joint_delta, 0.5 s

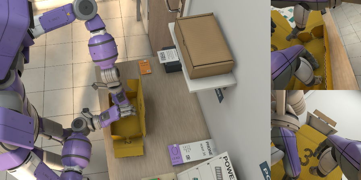R joints 38 35 -79 115 -69 -72 97, 440 -39 132, 86 8 -50, 50 5 87, 30, tips 15 24 124, 21 69 125, 4 69 125, -12 70 121. L joints 108 24 -137 103 61 -18 32, 394 35 18, -6 14 -99, -38 91 16, 23, tips 15 -26 124, 21 -63 124, 4 -65 124, -12 -68 121. Torso joints 512. Base. Camera 392 -522 1214, 7 47 -88, 98 -18 -2

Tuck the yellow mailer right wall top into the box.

R505501504503506503496499t501500500i500500500m500500500r500500500 L495500499497496494500508i500489503m500495502r500501500 T499 B500500500
